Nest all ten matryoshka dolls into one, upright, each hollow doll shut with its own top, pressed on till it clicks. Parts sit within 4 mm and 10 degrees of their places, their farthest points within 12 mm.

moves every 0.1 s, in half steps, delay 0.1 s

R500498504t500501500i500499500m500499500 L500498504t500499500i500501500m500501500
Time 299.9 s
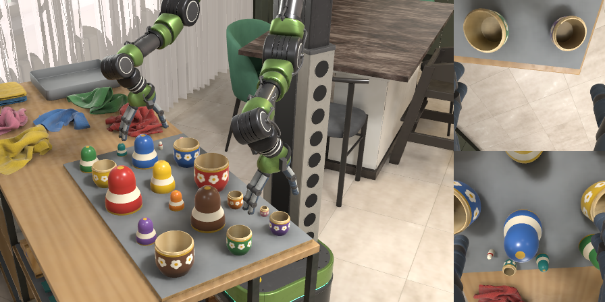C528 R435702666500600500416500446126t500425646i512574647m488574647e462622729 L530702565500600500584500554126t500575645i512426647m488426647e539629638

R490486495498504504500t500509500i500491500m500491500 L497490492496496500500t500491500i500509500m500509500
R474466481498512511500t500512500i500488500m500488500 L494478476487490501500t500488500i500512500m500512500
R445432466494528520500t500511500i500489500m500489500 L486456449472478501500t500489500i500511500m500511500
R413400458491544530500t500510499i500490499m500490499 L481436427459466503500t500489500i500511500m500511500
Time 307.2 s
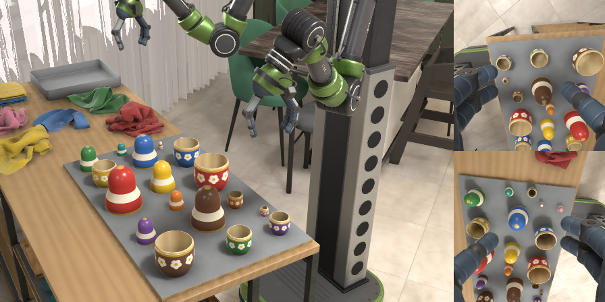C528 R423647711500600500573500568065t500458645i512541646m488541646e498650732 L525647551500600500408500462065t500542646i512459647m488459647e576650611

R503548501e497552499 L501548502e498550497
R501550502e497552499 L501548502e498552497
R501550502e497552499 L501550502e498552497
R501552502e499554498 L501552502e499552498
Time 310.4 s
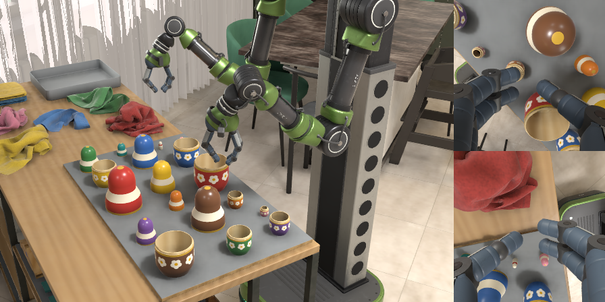C528 R438701750500600499592500539013t500486642i512516644m488516644e524693741 L496694606500600500401500515012t500513643i512484645m488484645e575690633

L438530621501536502500t500510504
Rt500493503i500505502m500505502 L438530621501534502500
R502498499500500500500 L438530621501532502500
L436530622501530502500
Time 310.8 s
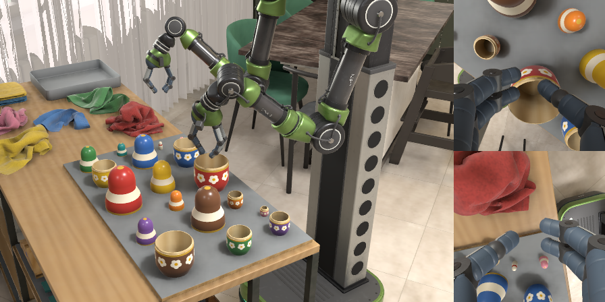C528 R438701750500600500592500538021t500481645i512519646m488519646e525693741 L486698624500600500406500533017t500517645i512483646m488483646e572690638

L436528622501530502500
L438528621501528502500
L438528621500528500500
L438530621501526502500
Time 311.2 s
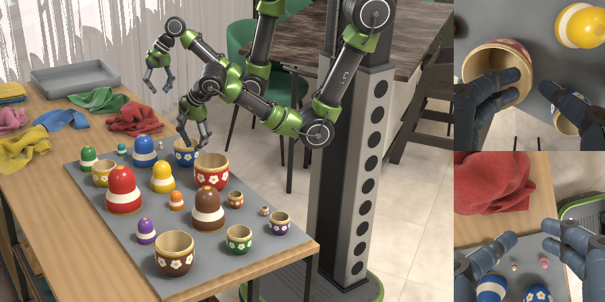C528 R438701750500600500592500538025t500479646i512521647m488521647e524693741 L474704647500600499414500552019t500519645i512483646m488483646e565688643

L437530620503524501500
L438530621503524501500
L437528620501522502500
L438528621501522502500
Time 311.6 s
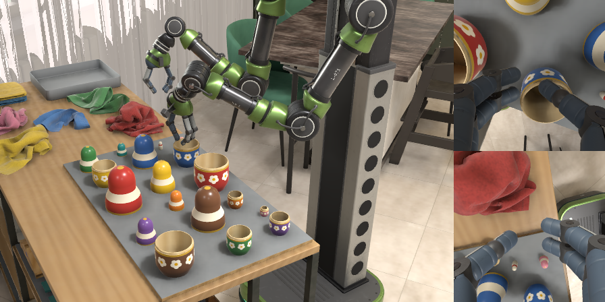C528 R438701750500600500592500538025t500479646i512521647m488521647e524693741 L462710668501600500423501564019t500519645i512483646m488483646e556684649

L437528620501520502500
L437528620501518502500
L439530618501516502500
L444540608501514502500
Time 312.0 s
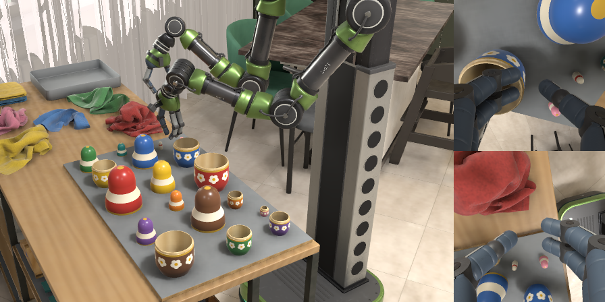C528 R438701750500600500592500538025t500479646i512521647m488521647e524693741 L451715689501600499431501573019t500519645i512483646m488483646e545678657

L451548594501512502500
L466554565501510502500
L480552539
L491536515
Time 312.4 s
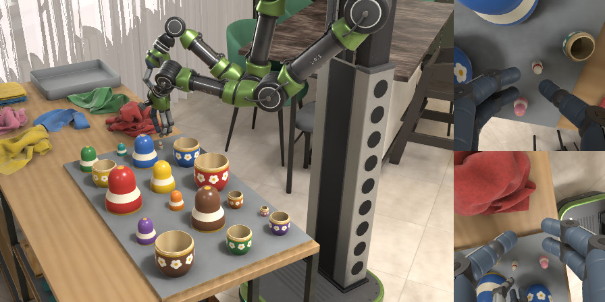C528 R438701750500600500592500538025t500479646i512521647m488521647e525693741 L443722704501600499437501577019t500519645i512483646m488483646e535668665

hold
hold
hold
R503500501
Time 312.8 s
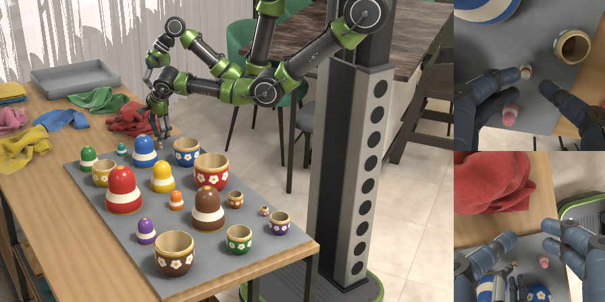C528 R438701750500600500592500538025t500479646i512521647m488521647e525693741 L441727708500600500438500579019t500519645i512483646m488483646e534666666

hold
hold
hold
L502498499
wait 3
L502512499
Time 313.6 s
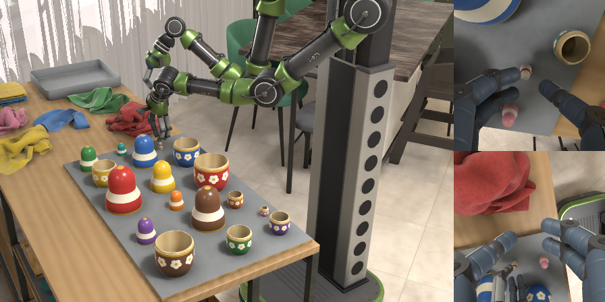C528 R438701750500600500592500538025t500479646i512521647m488521647e525693740 L441728708500600500438500579019t500519645i512483646m488483646e534666666

L502526499
L502534499
L502530499
L502518499
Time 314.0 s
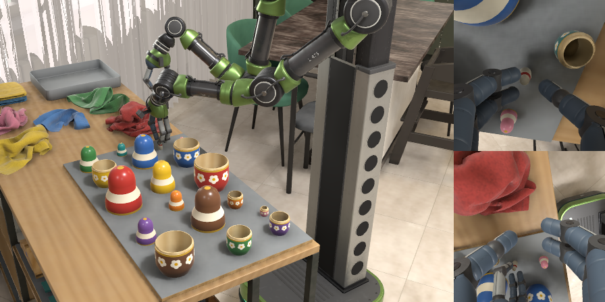C528 R438701750500600500592500538025t500479646i512521647m488521647e525693740 L441731708500600500438500579019t500519645i512483646m488483646e533665666

hold
hold
Lt500496500i500503500m500503500
Lt500495500i500504500m500504500
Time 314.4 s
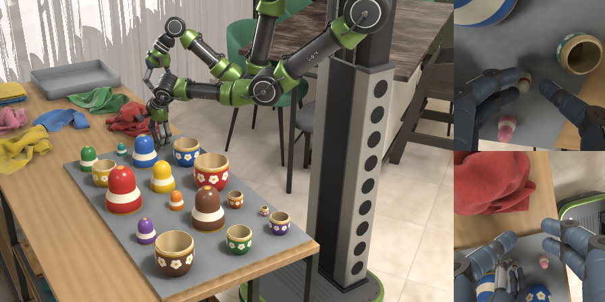C528 R438701750500600500592500538025t500479646i512521647m488521647e525693740 L441734708500600500438500579019t500519645i512483646m488483646e533665666

Lt500495500
Lt500495500i500504500m500504500
Lt500495500i500504500m500504500
Lt500495500i500504500m500504500
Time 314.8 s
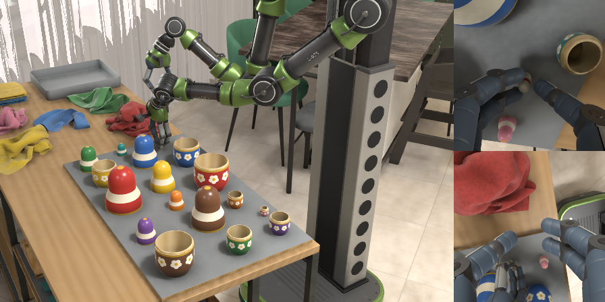C528 R438701750500600500592500538025t500479646i512521647m488521647e525693740 L441734708500600500438500579010t500513645i512486646m488486646e533665666

Lt500495500i500504500m500504500
Lt500495500i500504500m500504500
Lt500500499i500505500m500505500
Lt500501500i500505500m500505500
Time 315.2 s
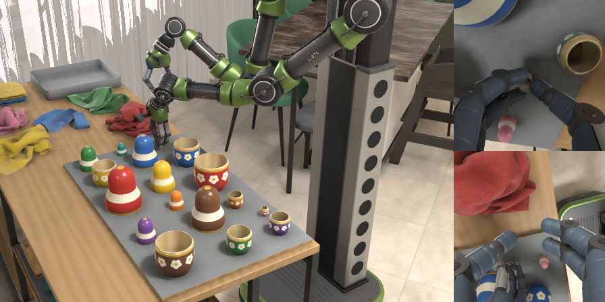C528 R438701750500600500592500538025t500479646i512521647m488521647e525693740 L441733708500600500438500579001t500508646i512490647m488490647e533665666

Lt500497499i500501499m500501499
Li500500499m500500499
Lm500500499
L502496499
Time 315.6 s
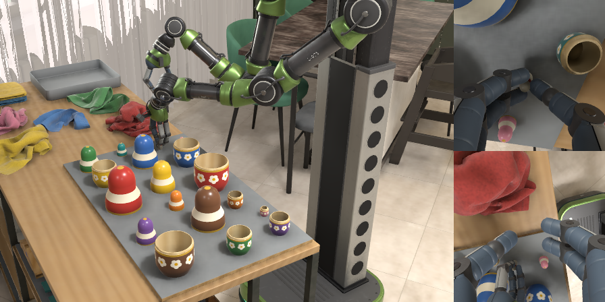C528 R438701750500600500592500538025t500479646i512521647m488521647e525693740 L441733708500600500438500578000t500508646i512491647m488491647e533665666

L503490498
L507468496
R505498497 L511442491
R510506486500496500500 L521416477500498500500
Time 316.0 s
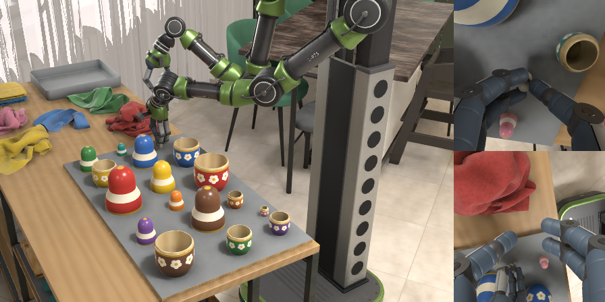C528 R438701750500600500592500538025t500479646i512521647m488521647e525693740 L441731707500600500438500579000t500508646i512491647m488491647e533665666

R520518473500492500500 L534404461500496500500
R532534451500486500500 L550406441500492500500
R543546434500482500500 L564418425500490500500
R550556420498476501500 L577436412501488497500
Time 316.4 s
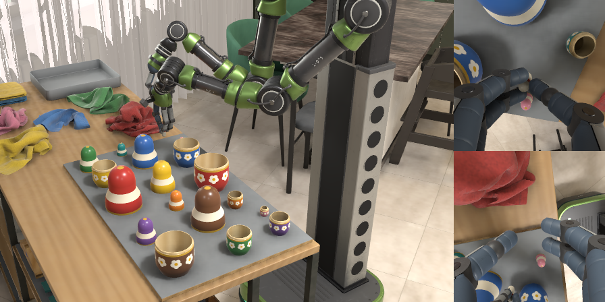C528 R441705745501600500590499543025t500479646i512521647m488521647e529693739 L446716701500600500436500577000t500508646i512491647m488490647e539671663

R555562412498472501500 L583452403501488497500
R559566407498468501500 L587466399500486496500
R559566407500468500500 L589478395498484497500
R557562411500468500500 L589486395498484497500
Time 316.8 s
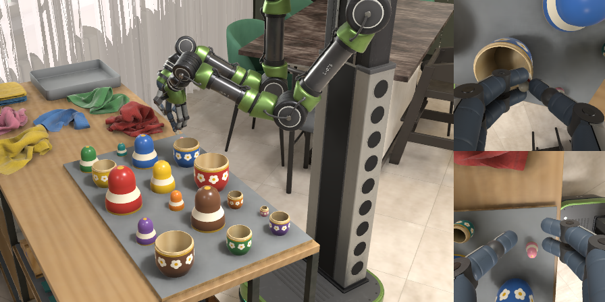C528 R450716730500600500582500557025t500479646i512521647m488521647e542694737 L460708685500600501430500572000t500508646i512491647m488490647e550680655

R550558420500470500500 L591492394499482498500
R541546435498476501500 L590494392501480497500
R532536451498480501500 L590496392500480496500
R521520470 L588498393498478497500
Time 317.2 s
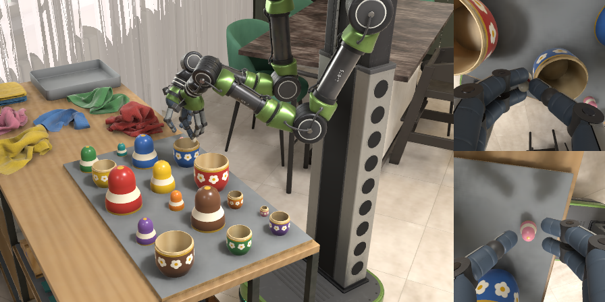C528 R458725717500600500571500570025t500479646i512521647m488521647e552693739 L474706667501600501423500564000t500508646i512491647m488490647e563687648

L589498395498476497500
L589498395499474498500
L590498396499472498500
L589498395498470497500
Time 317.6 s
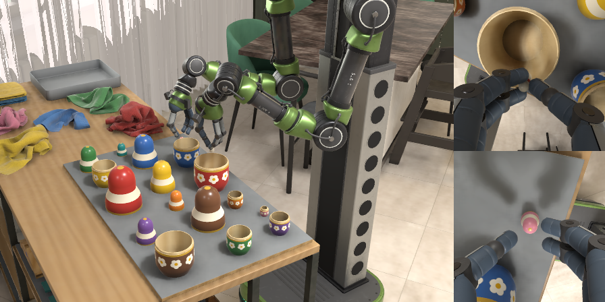C528 R460727715500600500569500573025t500479646i512521647m488521647e555692740 L489706649502600501415501552000t500508646i512491647m488490647e576691644

L589498395498468497500
L589498395498466497500
L589500395498464497500
L589508395496462498500
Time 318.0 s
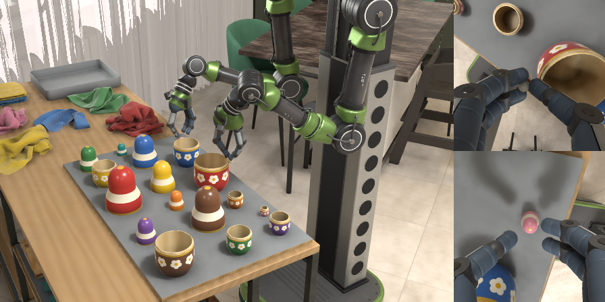C528 R460727715500600500569500573025t500479646i512521647m488521647e555692740 L504705631503600501406503535000t500508646i512491647m488490647e589693643

L587516396496460498500
L583532401496460498500
L577548409498462497500
L562566426498468497500
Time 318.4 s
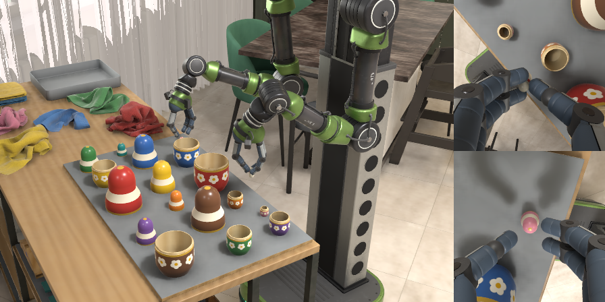C528 R460727715500600500569500573025t500479646i512521647m488521647e555692740 L518709613504600501401504513000t500508646i512491647m488490647e599694646

L548576445497476499500
L530574466497484499500
L519564481
L509542492
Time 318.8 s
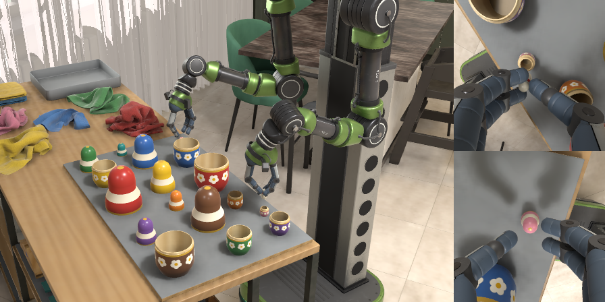C528 R460727715500600500569500573025t500479646i512521647m488521647e555692740 L526721604505600501400505499000t500508646i512491647m488490647e606693651

hold
hold
hold
hold
hold
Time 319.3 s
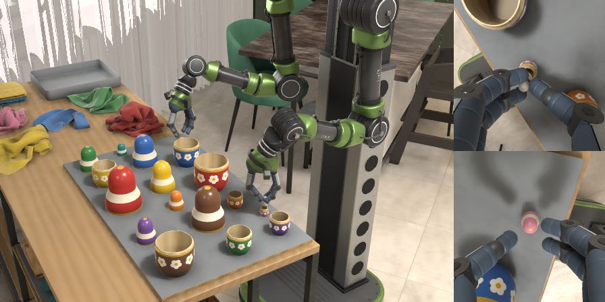C528 R460727715500600500569500573025t500479646i512521647m488521647e555692740 L526725603505600500400505499000t500508646i512491647m488490647e608693653

hold
R500498500 L499498503
hold
hold
L501500502
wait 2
R503514501 L503510501t500495498i500504499m500504499
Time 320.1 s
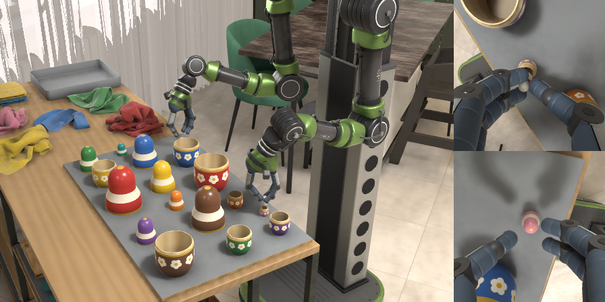C528 R459727715500600500569500573025t500479646i512521647m488521647e554692740 L526725604505600500400505499000t500508646i512491647m488490647e608693653

R503528501 L504522502t500492496i500506497m500506497
R503536501 L502530503t500491495i500507497m500507497
R503532501t500504500i500496500m500496500 L501528502t500492496
R500522500t500505500i500495500m500495500 L501522502t500497498i500503499m500504498
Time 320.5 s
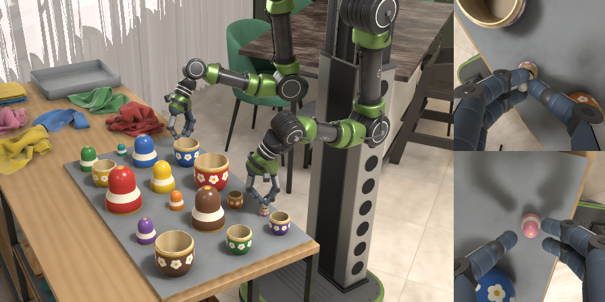C528 R460731715500600500569500573025t500479646i512521647m488521647e555692740 L526728604505600500400505499000t500506645i512492646m488491646e609693653

R500512500t500505500i500495500m500495500 Lt500506501i500497500m500498500
R500506500t500505500i500495500m500495500 Lt500511501i500493500m500494500
Rt500505500i500495500m500495500 L500498500t500512501i500492500m500493500
R501502502t500505500i500495500m500495500 L502492499t500508501i500492501m500494500
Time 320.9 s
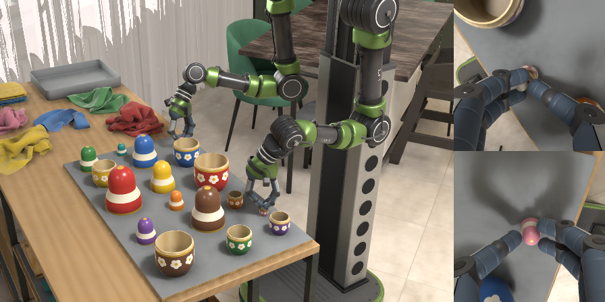C528 R459734714500600500569500573014t500484646i512515647m488515647e556692740 L526731604505600500400505499002t500509645i512490646m488489646e609692654

Rt500501500i500499500m500499500 L503486498i500494501m500496500
R501498502t500504498i500497499m500497499 L511472491500496500500
R503490501t500508496i500495497m500495497 L519458478498490501500i500497501
R503468498500498500500t500509496i500494497m500493497 L536450456498480501500
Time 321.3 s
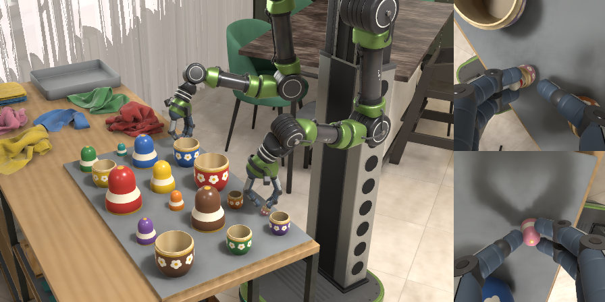C528 R459734714500600500569500573011t500485646i512514647m488514647e556692740 L527729604505600500400505498017t500517645i512483646m488482647e609693653

R507444493500496500500 L552448433498470501500t500505500i500493501m500495500
R513422480500492500500t500508497i500493498m500493498 L567452416498462501500t500513500i500483500m500486499
R524410463500486500500 L575454406498458501500t500517500i500477499m500480499
R539410442500476500500 L577456402498458501500t500513500i500479498m500482498
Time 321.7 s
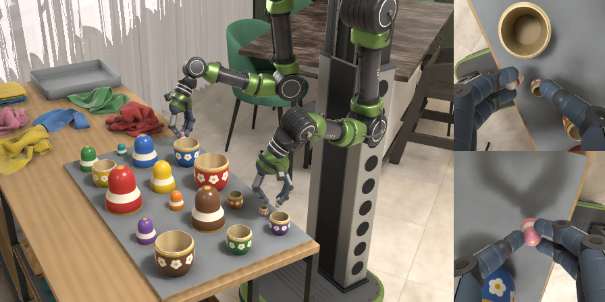C528 R460726713500600500567500574009t500487645i512513646m488513646e555692740 L534720594504600500401504483027t500521646i512478647m488477647e606693654

R551420424500468500500 L576454401497458502500i500484498m500487498
R558436410500460500500 L576454401497460502500i500491499
R563450402499458498500 L579454401498460501500i500496500m500499500
R565466398499456498500 L579454401498462501500i500500501m500503501
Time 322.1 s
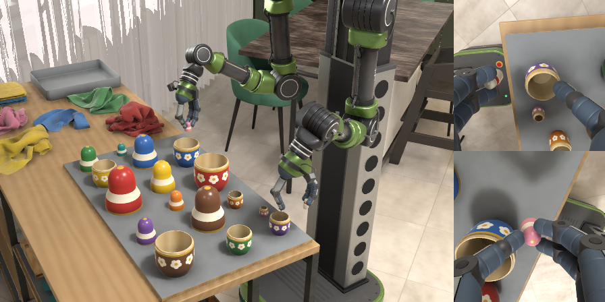C528 R466714704499600500557500582009t500487645i512513647m488513647e551693742 L545714579502600500407502462058t500534646i512459645m488458645e601693651

R566476395499456498500 L577456402498464501500i500502501m500505501
R567486394499456498500 L573458407498468501500i500504501m500507501
R568492392499456498500 L568460413498472501500i500505501m500508501
R571496389499456498500 L555466431498478501500i500505501m500507501
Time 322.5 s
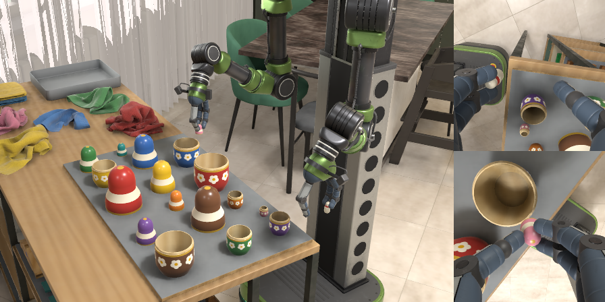C528 R478708684499600501531500595009t500487645i512513647m488513647e546693744 L559706560501600500419501441057t500534646i512460646m488460646e596694641

R570498388497456499500 L543474448498484501500i500505501m500506500
R570500388497458499500 L526484471500490500500i500504500m500505500
R570500388497460499500 Li500503500
R570500388499464498500 Li500502500
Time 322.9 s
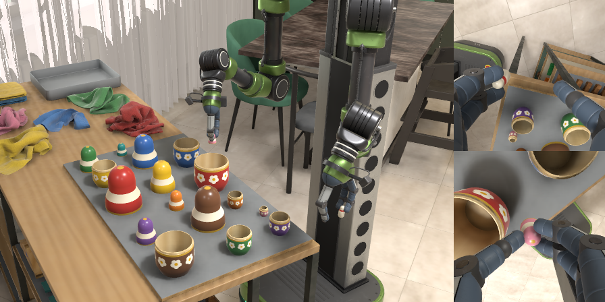C528 R488707667499600501509499600009t500487645i512513647m488513647e540694740 L567701550500600500426500433052t500534646i512465647m488466647e594693632

R570500388499466498500
R570500388499468498500 Li500501500
R572498387497470499500
R572498387497472499500 Lm500500499
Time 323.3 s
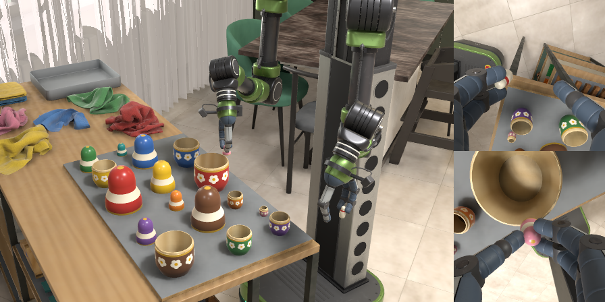C528 R502707646499600501485499599009t500487645i512513647m488513647e534693730 L568701549500600500427500432049t500534646i512468647m488469647e594693632

R571500389499474498500 Lm500499500
R570502391499476498500 Li500499500
R570508391499478498500
R566518393497480499500 Lm500499500
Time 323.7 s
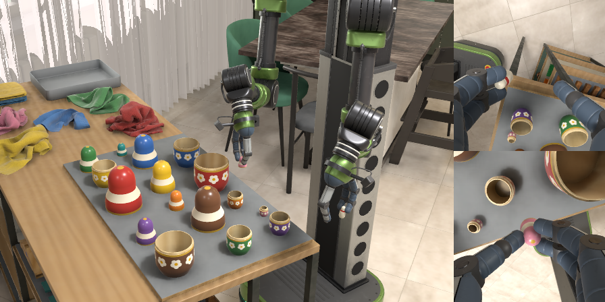C528 R514707627500600501470499595009t500487645i512513647m488513647e531691716 L568701549500600500427500432049t500534646i512468647m488468647e594693632

R563532399497482499500 Lm500499500
R554550418497486499500t500507498i500493497m500492497
R542564437497488499500 Lm500499500
R525566462 Li500499500
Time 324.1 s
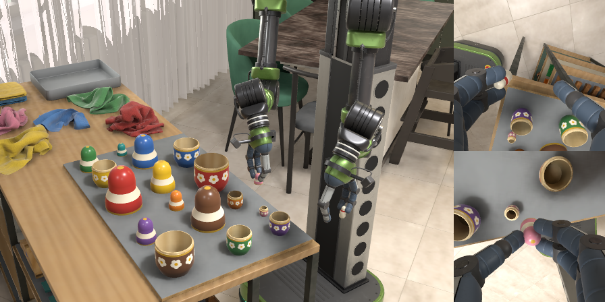C528 R524712609500600501460499592009t500487645i512513647m488513647e531687704 L568701549500600500427500432050t500534646i512467647m488467647e594693632

R513558480
R506538494
hold
hold
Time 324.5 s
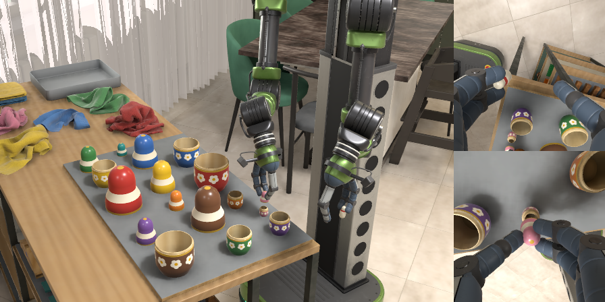C528 R528722603500600500457500590009t500486645i512512646m488513646e532687703 L568701549500600500427500432050t500534646i512467647m488467647e594693632

R501500502500500500500
hold
hold
R499498503
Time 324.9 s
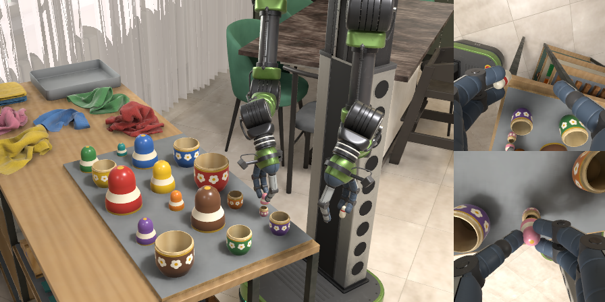C528 R528723603500600500457500590009t500486645i512512646m488513646e532687703 L568701549500600500427500432051t500534646i512467647m488467647e594693632

hold
hold
R498498504 L500498504
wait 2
L499498503
